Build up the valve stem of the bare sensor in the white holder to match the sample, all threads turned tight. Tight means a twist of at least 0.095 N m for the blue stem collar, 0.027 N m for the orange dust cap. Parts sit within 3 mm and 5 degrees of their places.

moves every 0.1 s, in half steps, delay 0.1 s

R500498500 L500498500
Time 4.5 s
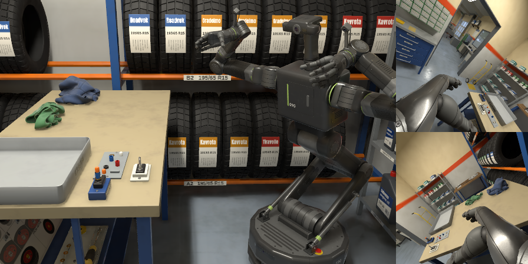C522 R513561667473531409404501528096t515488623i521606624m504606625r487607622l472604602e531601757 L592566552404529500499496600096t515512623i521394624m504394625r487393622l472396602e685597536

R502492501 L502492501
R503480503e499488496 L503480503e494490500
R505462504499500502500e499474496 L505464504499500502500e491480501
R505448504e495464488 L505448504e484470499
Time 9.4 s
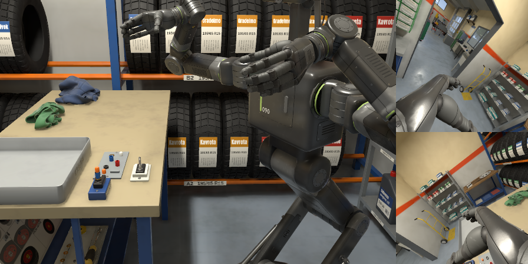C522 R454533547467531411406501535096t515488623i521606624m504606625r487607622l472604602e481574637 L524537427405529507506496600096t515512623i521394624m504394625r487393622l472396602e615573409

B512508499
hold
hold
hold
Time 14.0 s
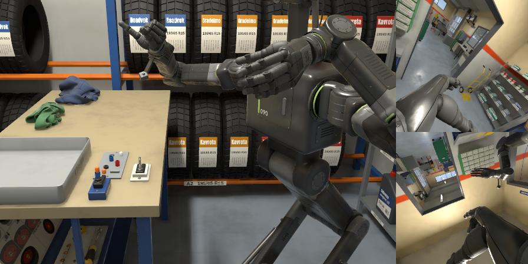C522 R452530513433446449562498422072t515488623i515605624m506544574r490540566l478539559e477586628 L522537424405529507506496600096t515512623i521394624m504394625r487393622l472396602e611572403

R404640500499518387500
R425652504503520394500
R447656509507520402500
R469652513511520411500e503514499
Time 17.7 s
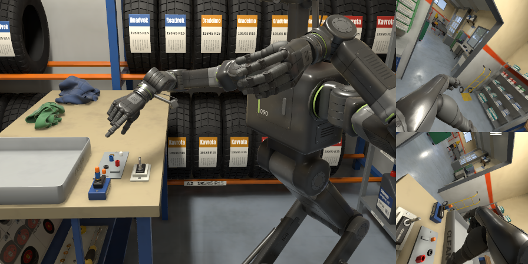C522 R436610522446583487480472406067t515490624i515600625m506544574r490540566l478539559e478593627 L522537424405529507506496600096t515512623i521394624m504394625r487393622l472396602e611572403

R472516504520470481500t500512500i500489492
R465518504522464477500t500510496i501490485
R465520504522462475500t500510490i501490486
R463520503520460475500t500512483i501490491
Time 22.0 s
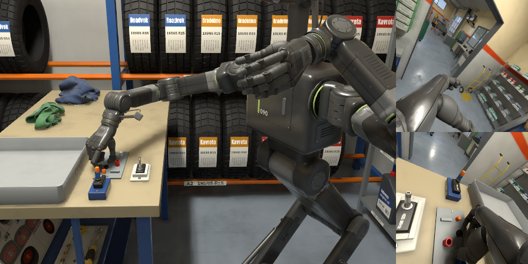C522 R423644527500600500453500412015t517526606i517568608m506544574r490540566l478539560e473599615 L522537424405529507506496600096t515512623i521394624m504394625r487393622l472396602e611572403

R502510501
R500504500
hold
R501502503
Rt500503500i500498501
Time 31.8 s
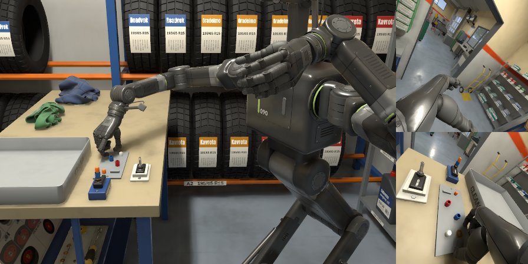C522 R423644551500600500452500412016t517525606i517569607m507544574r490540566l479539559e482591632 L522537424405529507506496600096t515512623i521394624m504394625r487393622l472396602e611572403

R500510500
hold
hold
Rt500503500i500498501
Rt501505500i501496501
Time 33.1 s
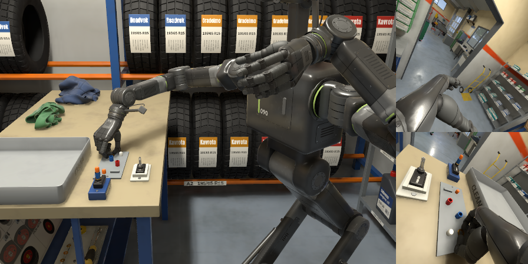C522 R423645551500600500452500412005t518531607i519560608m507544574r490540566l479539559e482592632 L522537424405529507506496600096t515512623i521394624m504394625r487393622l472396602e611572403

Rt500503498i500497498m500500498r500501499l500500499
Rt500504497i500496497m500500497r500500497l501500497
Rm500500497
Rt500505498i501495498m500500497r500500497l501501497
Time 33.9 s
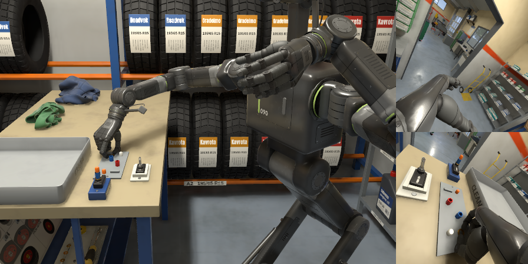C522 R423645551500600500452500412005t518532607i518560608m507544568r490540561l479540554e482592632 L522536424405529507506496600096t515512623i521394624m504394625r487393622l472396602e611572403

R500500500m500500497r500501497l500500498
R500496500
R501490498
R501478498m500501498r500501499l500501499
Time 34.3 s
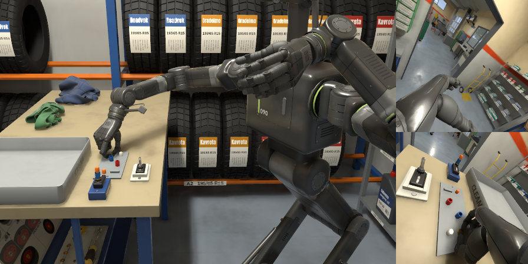C522 R423645551500600500452500412005t518532607i518560608m507544565r490541557l479540552e482592632 L522537424405529507506496600096t515512623i521394624m504394625r487393622l472396602e612572403

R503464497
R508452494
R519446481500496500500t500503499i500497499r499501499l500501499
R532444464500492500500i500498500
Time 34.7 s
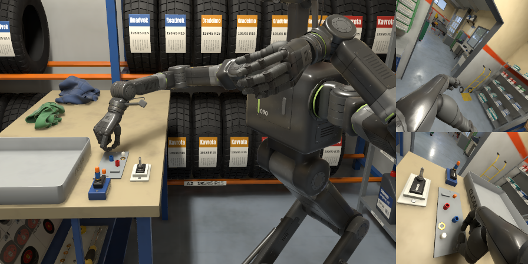C522 R424638550500600500452500412000t518536605i519555606m507545563r490542557l478541551e482590633 L522536424405529507506496600096t515512623i521394624m504394625r487393622l472396602e611572403

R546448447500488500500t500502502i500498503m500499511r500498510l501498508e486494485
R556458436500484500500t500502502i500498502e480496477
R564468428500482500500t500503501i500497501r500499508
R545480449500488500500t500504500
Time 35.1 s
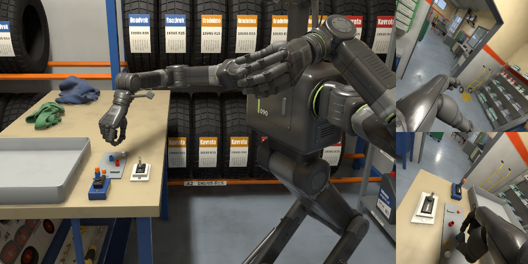C522 R433629539500600500461500408000t518538606i519553608m507543573r490540565l479539558e480589630 L522537424405529507506496600096t515512623i521394624m504394625r487393622l472396602e611572403

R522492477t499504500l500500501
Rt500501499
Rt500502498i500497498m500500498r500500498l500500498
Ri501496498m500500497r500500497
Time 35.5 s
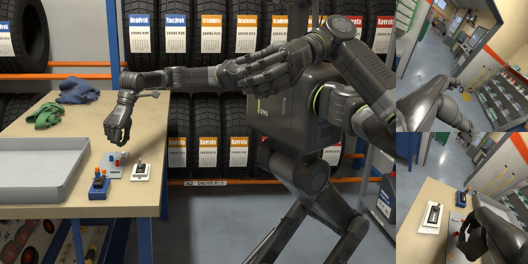C522 R438627534499600500464500407000t517540606i519552608m507544574r490540566l479539560e478590627 L522537424405529507506496600096t515512623i521394624m504394625r487393622l472396602e611573403

R500498500m500500497r500500497l500500497
R499500502t500502499i500498499r500500498
R498504508500506500500t500498501i499503500r500500499l501500500
R495510517500512500500t500491500i499511500m499500502r500500502l501500502
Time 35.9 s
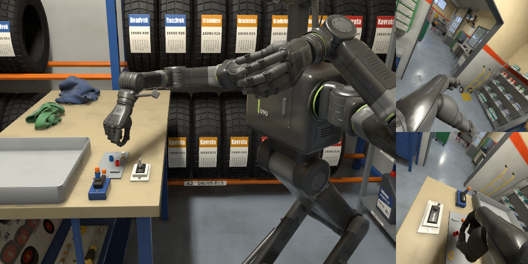C522 R438627535500600500464500407000t517540606i519551608m507544570r490540563l479539556e478590627 L522537424405529507506496600096t515512623i521394624m504394625r487393622l472396602e611573403

R492518533500520500500t500488501i498515500l500500502
R486524546500526500500t500489501m500500502r500500502l500500502
R485528550500530500500m500500502r500500502
R486528546500528500500t500498500m500500502l500500501
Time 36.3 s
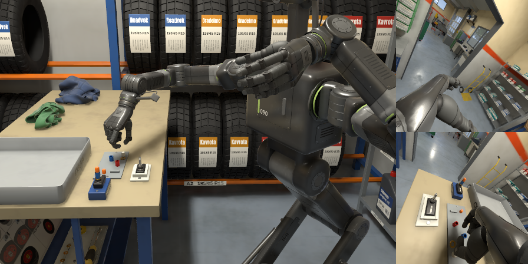C522 R435631542500600500450500413012t517528607i517566608m506544573r490540565l479539559e481588632 L522537424405529507506496600096t515512623i521394624m504394625r487393622l472396602e611573403

R489522536500522500500
R492514525500514500500t500500499
R496504511500508500500
hold
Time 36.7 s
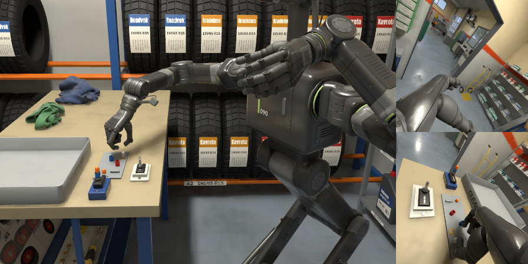C522 R433636549500600500439500421013t517527607i517567608m506544574r490540566l478539559e485586636 L522536424405529507506496600096t515512623i521394624m504394625r487393622l472396602e611573403

hold
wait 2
R502504494
R503510490
R505518485
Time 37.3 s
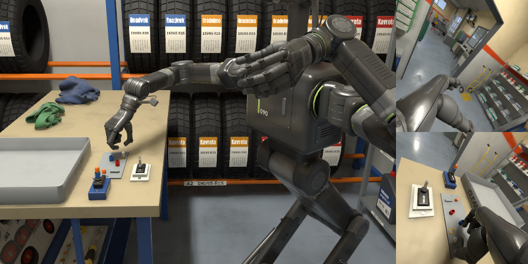C522 R433636548500600500438500422013t517527606i517567608m506544574r490540566l478539559e485586636 L522536424405529507506496600096t515512623i521394624m504394625r487393622l472396602e611573403

R503522484
R504526489
R502528494
R501526498
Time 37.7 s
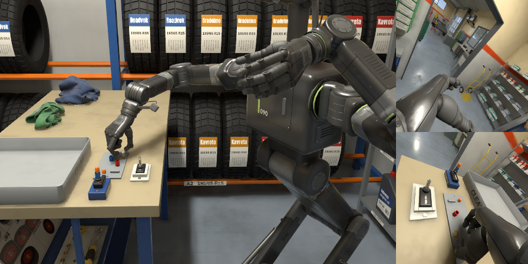C522 R434640546500600500438500421013t517527606i517567608m506544574r490540566l478539559e484589635 L522537424405529507506496600096t515512623i521394624m504394625r487393622l472396602e611573403

R501522498
R502514501
R500510500
hold
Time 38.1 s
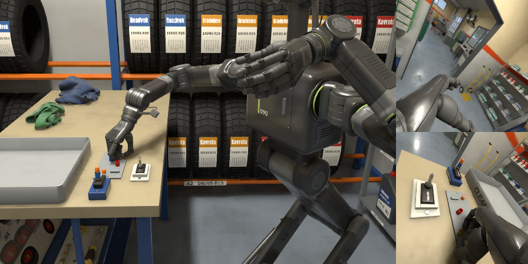C522 R434645545500600500438500421013t517527606i517567608m506543574r490540566l478539559e484590634 L522536424405529507506496600096t515512623i521394624m504394625r487393622l472396602e611573403

hold
hold
Rt500503500i500497500
Rt500505500i501495500
Ri501495500
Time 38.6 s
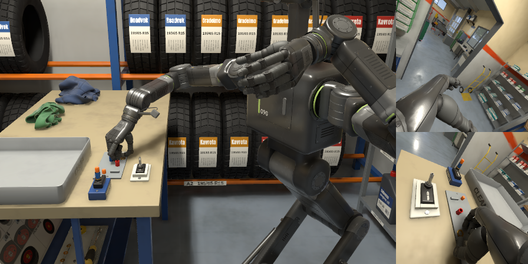C522 R434645545499600499438499421011t517528606i517566608m506543574r490540566l478539559e484590634 L522536424404529507506496600096t515512623i521394624m504394625r487393622l472396602e611573403

Ri501495500
Ri500495500
Rt500501500i500495500
Rt500502500i500495500
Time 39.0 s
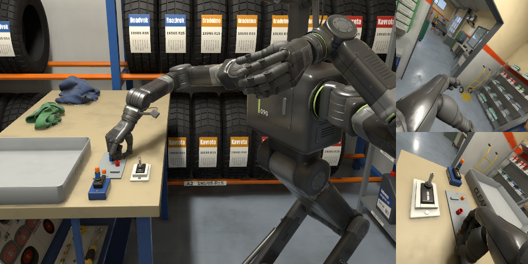C522 R434645545499600499438499421004t517532606i518559608m506543574r490540566l478539559e484590634 L522536424404529507506496600096t515512623i521394624m504394625r487393622l472396602e611573403

Rt500504500i501494500
Rt500504500i501494499
Rt500504500
Rt500503500
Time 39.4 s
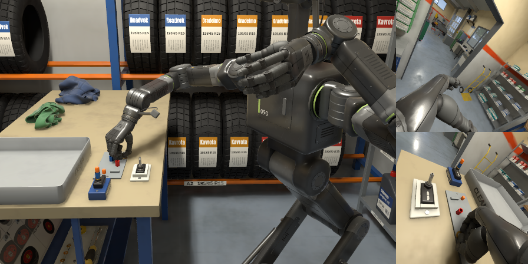C522 R434645545499600499438499421000t517536606i519553608m506543574r490540566l478539559e484590634 L522536424404529507506496600096t515512623i521394624m504394625r487393622l472396602e611573403

Rt500503500
Rt500504500i500499500
Rt500504500
Rt500500499
Rt501502498i501496498m500500499r500501498l501500499
Rt501504497i501495497m500500497r500500497l501500497
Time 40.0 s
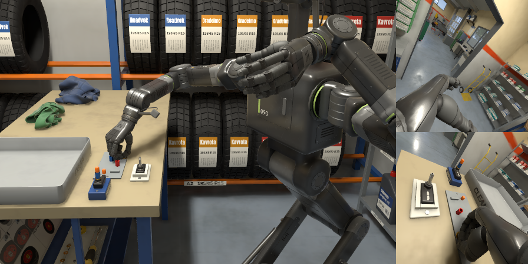C522 R434645545499600499438499421000t517540607i519552608m506543574r490540566l478539559e484590634 L522536424404529507506496600096t515512623i521394624m504394625r487393622l472396602e611573403

Rm500500497r500500497
R502504501m500500497r500500497l501500497
R501502503m500500497r500500497l501500498
R501494503t500503499i500498499m500500498r500500498l500500499
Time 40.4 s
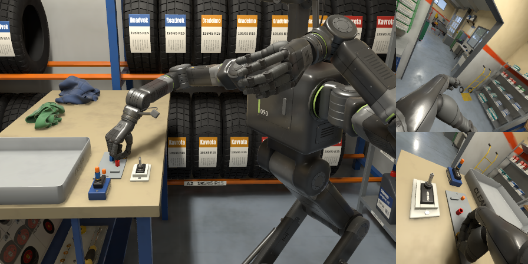C522 R434645545499600500438499421000t518540606i520550607m506544571r490540563l479539556e484590634 L522537424404529507506496600096t515512623i521394624m504394625r487393622l472396602e611573403

R501484503501498498500t500496501i499506500m500500501r500500501l500500501
R500472500500496500500t500489502i498515501m500500502r500501504l500500503
R500466500500494500500t500486500i498516500m500501503l500500504
R500468500500494500500i498512500m500500502r500500502
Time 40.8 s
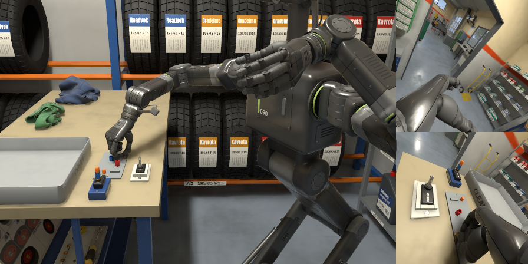C522 R434642545500600500439500421000t517536607i519557607m506544570r490540563l479539557e484589635 L522537424405529507506496600096t515512623i521394624m504394625r487393622l472396602e611573403

R500476500500494500500t499494500m500500502r500500501
R500486500t500498500m500500502
Rt500499500m500500502
hold
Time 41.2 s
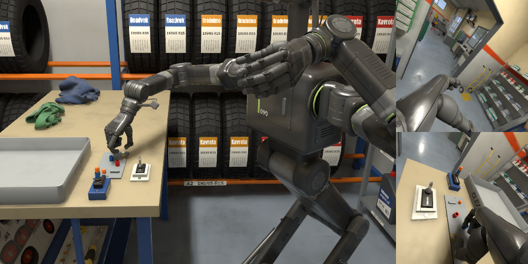C522 R434637545500600500442500418016t517525607i517569607m506544573r490540566l479539559e484588635 L522536424405529507506496600096t515512623i521394624m504394625r487393622l472396602e611573403

R501498498
hold
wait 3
R503504503500496500500
R505512504500494500500
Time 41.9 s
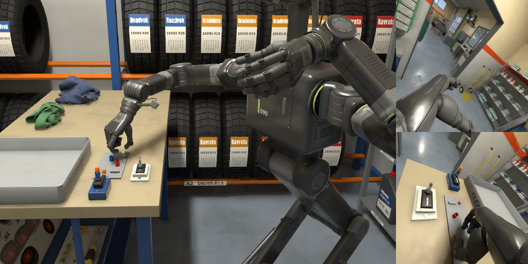C522 R434637545500600500442500418016t517525606i517569607m506544574r490541566l479539559e484588635 L522537424405529507506496600096t515512623i521394624m504394625r487393622l472396602e611573403

R506522506500492500500
R507526504500492500500
R505528504
R502526501
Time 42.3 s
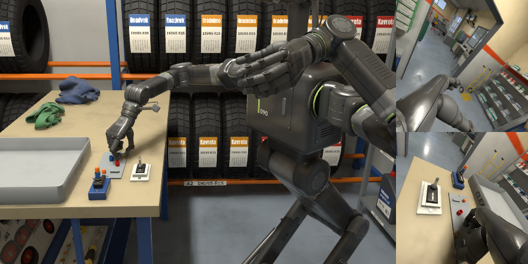C522 R435642546500600500447500415017t517525606i517569607m506544574r490541566l479539559e484589636 L522537424405529507506496600096t515512623i521394624m504394625r487393622l472396602e611573403

R502520501
R502512501
R500506500
R500502500
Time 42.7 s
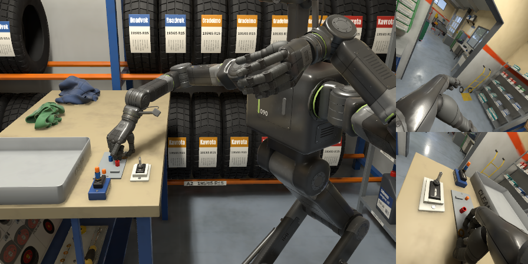C522 R435645546499600500447499415016t517525606i517569607m506544574r490541566l479539559e485589636 L522536424405529507506496600096t515512623i521394624m504394625r487393622l472396602e611573403

hold
Ri500501501
hold
Rt500505500i500496501
hold
Ri500496500
Ri500496500
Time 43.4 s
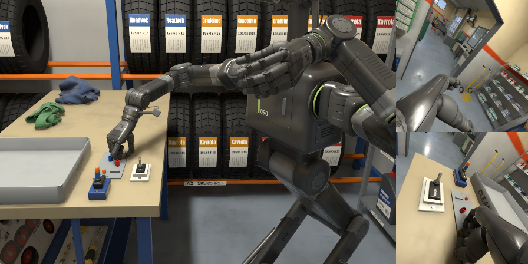C522 R435645546499600500447499415012t517528606i517566607m506544574r490541566l479539559e485590636 L522537424405529507506496600096t515512623i521394624m504394625r487393622l472396602e611573403

Rt500501500i500496500
Rt500502501i500496501
Rt500503501i500496501
Rt500503500i500496500
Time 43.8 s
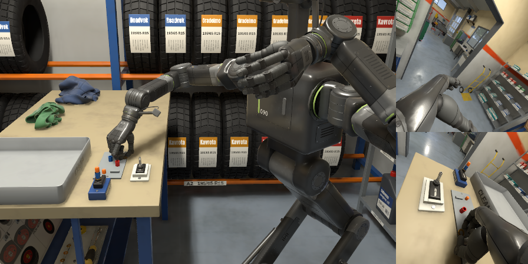C522 R435645546499600500447499415007t517530606i518562607m506544574r490541566l479539559e485590636 L522537424405529507506496600096t515512623i521394624m504394625r487393622l472396602e611573403

Rt500503500i500495500
Rt500500499i500499499
Rt501503498i501497498m500500498r500500498l500500498
Rt501504497i501496497m500500497r500500497
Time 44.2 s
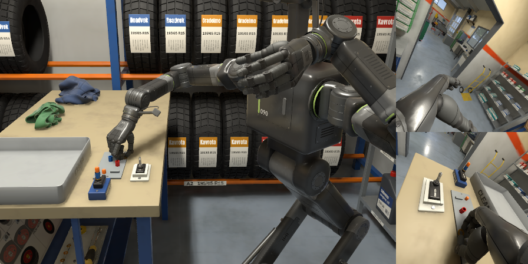C522 R435645546499600500447499415005t517532607i518560608m506544574r490541566l479539559e485589635 L522537424404529507506496600096t515512623i521394624m504394625r487393622l472396602e611573403

Ri501495498m500500497l501500497
Rm500500497r500500497
Rm500500497r500500497l501501498
Rm500500497l500500498
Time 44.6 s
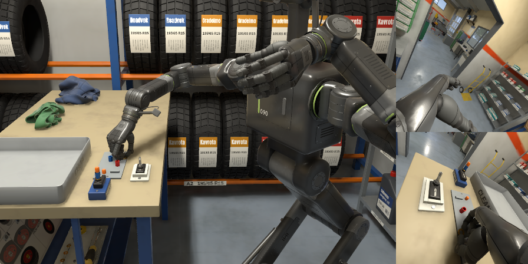C522 R435645546499600500447499415005t517532606i518560607m506544571r490540562l479539556e485589636 L522536424405529507506496600096t515512623i521394624m504394625r487393622l472396602e611573403

Rm500500497r500500497l500500498
hold
R500498500m500500497r500501497l500501498
R500494500
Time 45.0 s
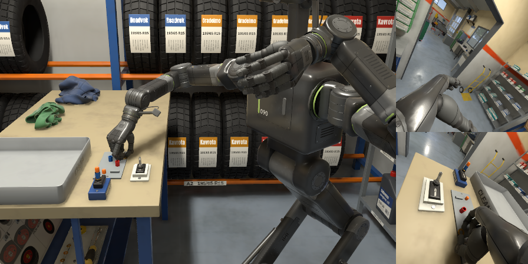C522 R435645546499600500447499415005t517532606i518560607m506544567r490540559l479539554e485589636 L522536424405529507506496600096t515512623i521394624m504394625r487393622l472396602e611573403

R500484500m500500497l500501498
R501472498t500503499m500501498r499501499
R504458495500498500500t500501499i500497499m500501500l500501500
R508450488501496498500m500500502r500501501l500500501
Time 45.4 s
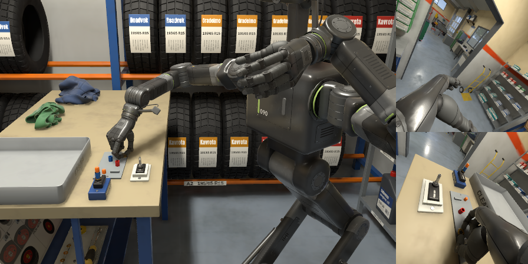C522 R435643546500600500447500415005t518532606i518560608m506544564r490541557l479541552e485589636 L522537424405529507506496600096t515512623i521394624m504394625r487393622l472396602e611573403

R517442472500490500500m500499503r500500502l500500502
R529442453500484500500m500499503r500500503
R539448435500480500500e469506463
R546458424500476500500
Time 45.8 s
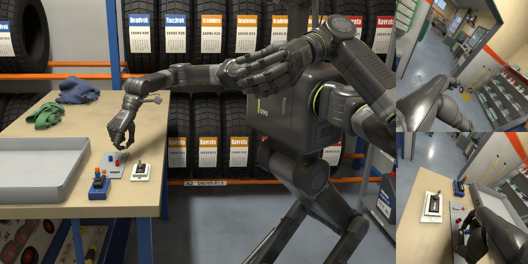C522 R439632541500600500452500412005t518532606i518560608m506544566r490542559l478541553e482588633 L522536424405529507506496600096t515512623i521394624m504394625r487393622l472396602e611573403

R550470419500474500500
R550480419500472500500m500500501l501499501
R543490428500476500500
R537500442500480500500
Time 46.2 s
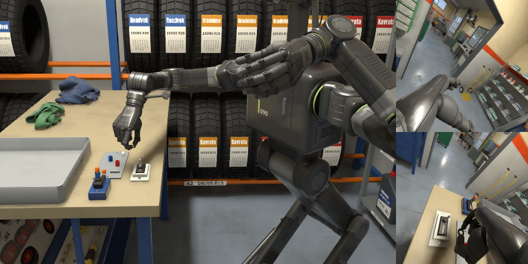C522 R448626526500600500469500405005t518532606i518560608m506543567r490542560l478541554e475592623 L522537424405529507506496600096t515512623i521394624m504394625r487393622l472396602e611572403

R524508462501488498500
R515508478498492499500
R507504492498496499500
hold
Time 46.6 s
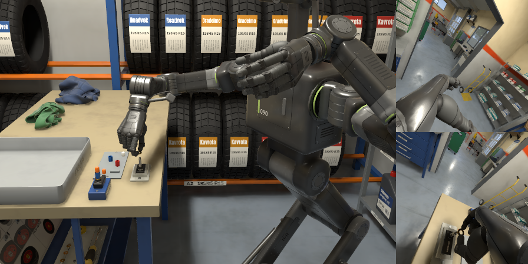C522 R454626516500600500478500402005t518532606i518560608m506543568r490542560l479540555e471595615 L522537424405529507506496600096t515512623i521394624m504394625r487393622l472396602e611573403

hold
hold
hold
R502504501
R502510501
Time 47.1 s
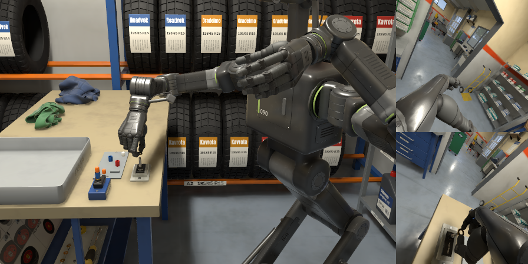C522 R454627516500600500479500402005t518532606i518560608m506543568r490542560l479540555e471595615 L522537424405529507506496600096t515512623i521394624m504394625r487393622l472396602e611573403

R501518503
R499520502
R499524502
R500526500
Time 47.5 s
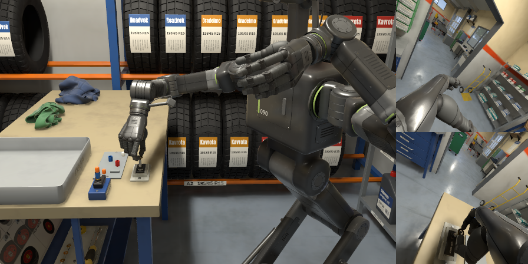C522 R454631516500600500479500402005t518532606i518560608m506543568r490542560l479540555e472596615 L522537424405529507506496600096t515512623i521394624m504394625r487393622l472396602e611573403

R502530501
R500530500
R500522500
R500512500t500501500
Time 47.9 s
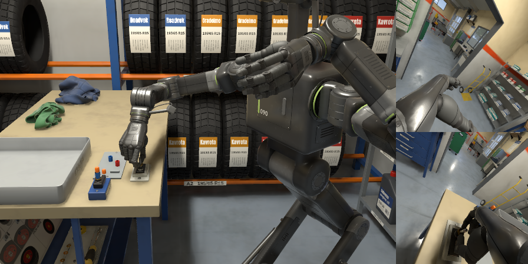C522 R454637516500600500479500402005t518532606i518560608m506543568r490542560l479540555e473598616 L522537424405529507506496600096t515512623i521394624m504394625r487393622l472396602e611573403

Rt500501500i500499500
Rt500499500i500501500
R501500503t500498500i500502500
Rt500497500i500503500
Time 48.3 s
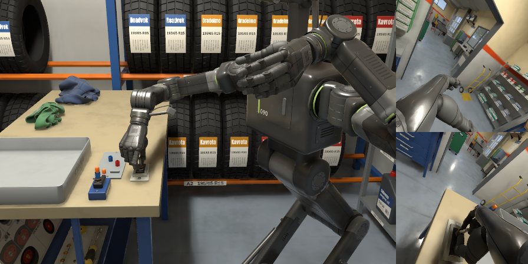C522 R454638516500600500479500402005t518532607i518561608m506543568r490542560l479540555e473599616 L522537424405529507506496600096t515512623i521394624m504394625r487393622l472396602e611573403

Rt500495501i499506500m500500502r500500502l500500502
Rt500496500i499506500m500500504r500498503
Rm500500504r500498503
Rm500500504r500499503l500500502
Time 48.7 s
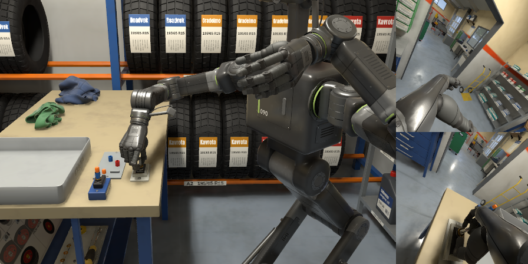C522 R454638516500600500479500402014t518527607i517567608m506543571r490541563l479540556e473599616 L522537424405529507506496600096t515512623i521394624m504394625r487393622l472396602e611573403

hold
Rr500500502l500500502
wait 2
R500488500l501499501
R500476500
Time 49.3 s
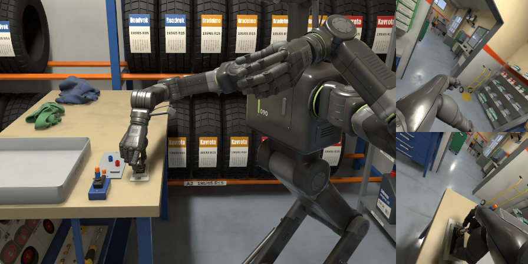C522 R454638516500600500479500402015t518526607i517568608m506543574r490540566l478540559e473599616 L522537424405529507506496600096t515512623i521394624m504394625r487393622l472396602e611573403

R500458500
R502450501
R502454501
R502466501502500501500
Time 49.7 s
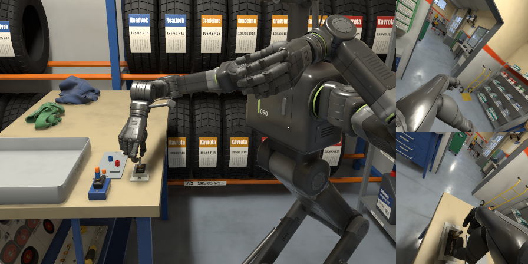C522 R454630516500600500479500402015t518526607i517568608m506543574r490540566l479539560e472597615 L522537424405529507506496600096t515512623i521394624m504394625r487393622l472396602e611573403

R500480500
hold
hold
hold
Rt500499501i500501502m500500501
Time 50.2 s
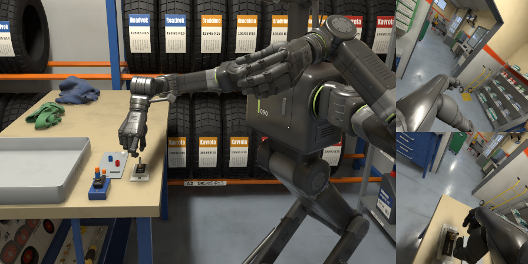C522 R454627516500600500479500402015t518526607i517568608m506543574r490540566l479539560e471595615 L522537424405529507506496600096t515512623i521394624m504394625r487393622l472396602e611573403

Rt500494509i500509511m499501512
Rt500481516i500523516m498510532
Rt500470515i504531513m499538546
Rt499472507i505523505m501559536
Rt499481500i506510500m502544517
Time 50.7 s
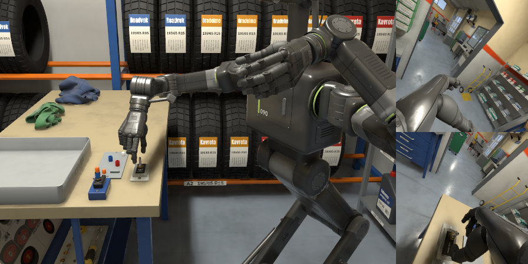C522 R454627516500600500479500402052t518507623i517593625m504555609r490540566l479539560e471595614 L522537424405529507506496600096t515512623i521394624m504394625r487393622l472396602e611573403

Rt498491499i504505499m502525502
Rm500511499
hold
hold
